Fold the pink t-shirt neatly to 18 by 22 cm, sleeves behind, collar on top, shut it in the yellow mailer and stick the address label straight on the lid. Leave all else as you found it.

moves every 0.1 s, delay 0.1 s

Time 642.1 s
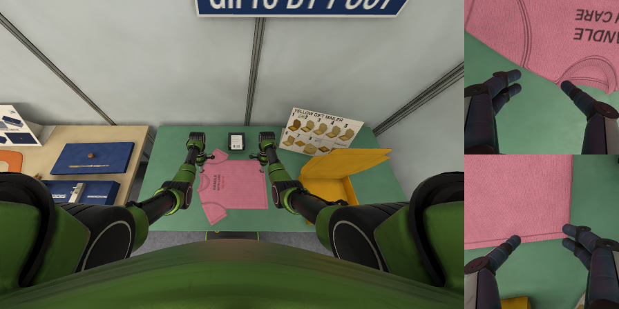C562 R546732350500600507501493600060t500461646i512537647m488537647e552647282 L453732350500600507499507400058t500537645i512462647m488462647e447647282 E500562

R512509491496500499500t500514497i500489498m500489498 L502508494t500493499i500507499m500507499
R510507492497500499500t500503500i500498500m500498500 L502506495497500500500t500503501i500500501m500500501
R507505494498500500500t500498501 L501504497498500500500
R504502496498500500500 L500502498498500500500i500498500m500498500
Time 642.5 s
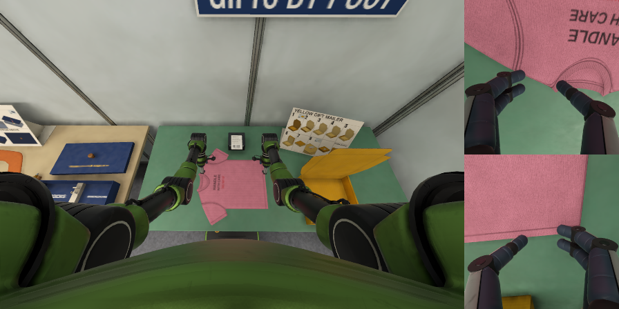C562 R551735347500600501501499600042t500471644i512530645m488530645e553646283 L454735348500600502499502400046t500531645i512468646m488468646e447646285 E500562

R502501497 L500501498
hold
hold
R500499499
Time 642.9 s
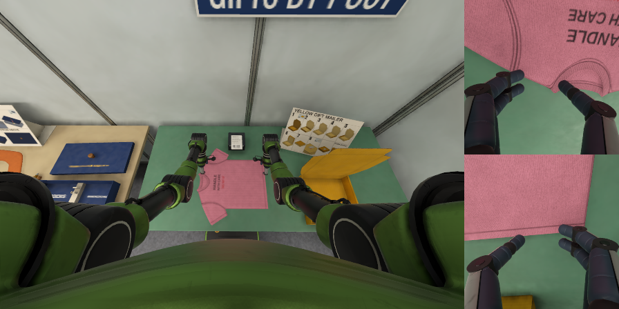C562 R552736346500600500501500600050t500466646i512533646m488533646e553646284 L454736348500600500499500400050t500534646i512467646m488467646e447645286 E500562

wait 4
L500499498
R500498498
hold
hold
hold
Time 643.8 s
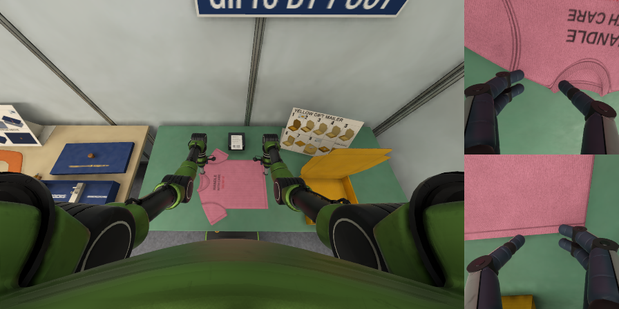C562 R552736346500600500501500600050t500466646i512533646m488533646e553646284 L454736347500600500499500400051t500534646i512466646m488466646e447645286 E500562

hold
R500502499 L500501499
R499504500 L500503499
R499507500 L500506500
R498509501 L500509500
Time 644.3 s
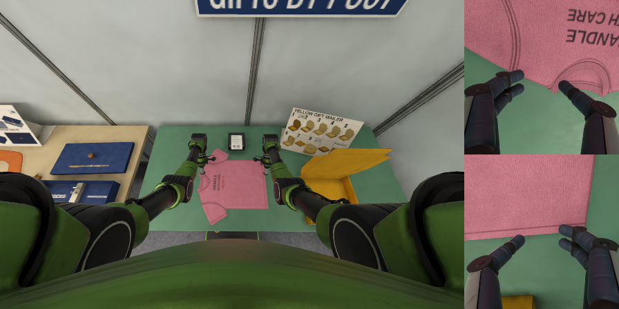C562 R552736346500600500501500600050t500466646i512533646m488533646e553646284 L454736347500600500499500400051t500534646i512466646m488466646e447645286 E500562

R498512500 L500511501
R498513501 L500512501
R498513501 L500513501
R499512501 L500512501
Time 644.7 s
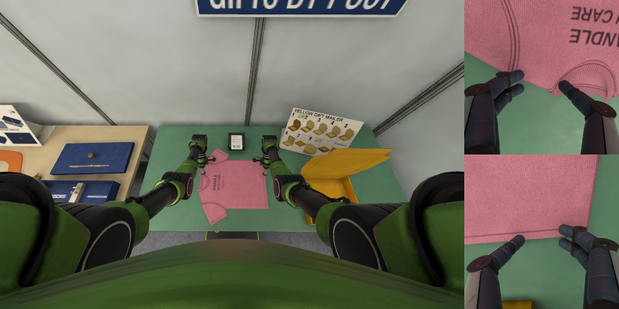C562 R551740346500600499501501600050t500466646i512533646m488533646e553644287 L454740348500600500499500400051t500534646i512466646m488466646e448643289 E500562

R499511500 L501510501
R499508500 L501508500
hold
hold
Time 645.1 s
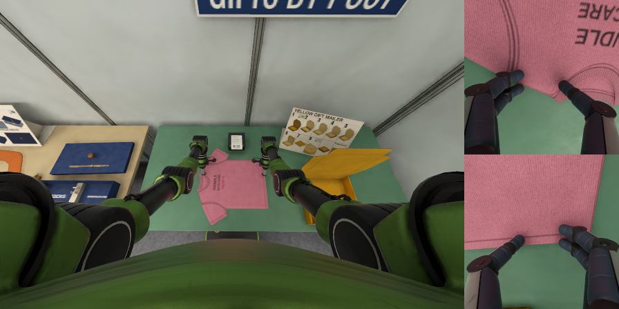C562 R551744347500600499501501600050t500466646i512533646m488533646e553642291 L454744349500600500499500400051t500534646i512466646m488466646e448640294 E500562

hold
hold
hold
R500501499 L500500499
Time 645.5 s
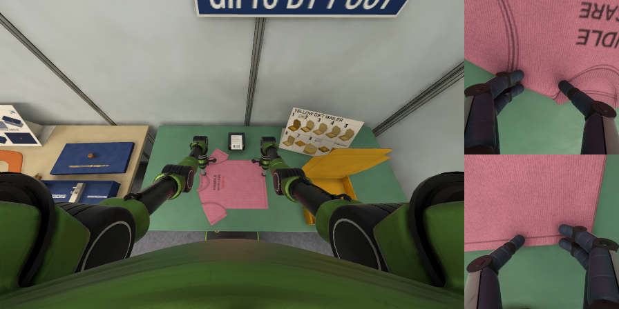C562 R551744347500600500501500600050t500466646i512533646m488533646e553642292 L454744349500600500499500400051t500534646i512466646m488466646e448640295 E500562

R500502499m500500501 L501501499
R499503499 L502502499
L503502498
R499503498 L503502498
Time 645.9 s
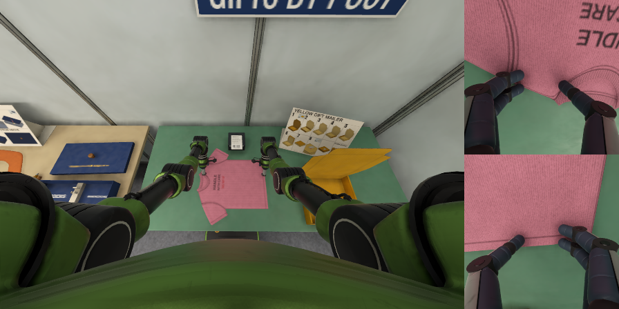C562 R551745347500600500502500600050t500466645i512533646m488532646e553641293 L455745349500600500499500400051t500534646i512467646m488466646e448639296 E500562

Ri500501501m500502501
hold
Lt500501500i500500501
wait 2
Rt500503500i500498500m500498500 Lt500497500i500502500m500502500
R500502498t500508498i500494499m500494499 L500501498t500489498i500507499m500508499
